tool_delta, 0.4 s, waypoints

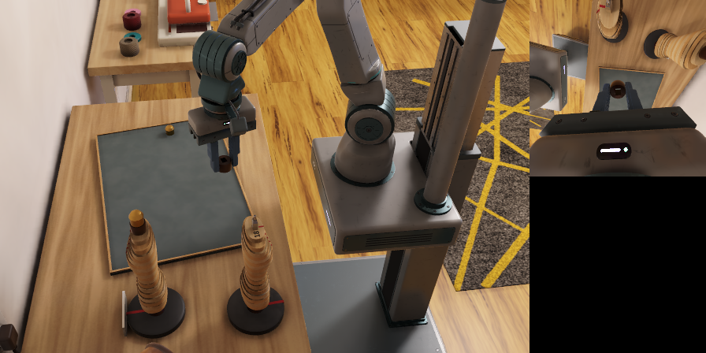R -72 696 804, -1 100 0, -89 -1 -45, 27. Base. Camera 1014, 0 67 74, 100 -1 0

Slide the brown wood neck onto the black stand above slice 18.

R562486499500501505496 B500500500
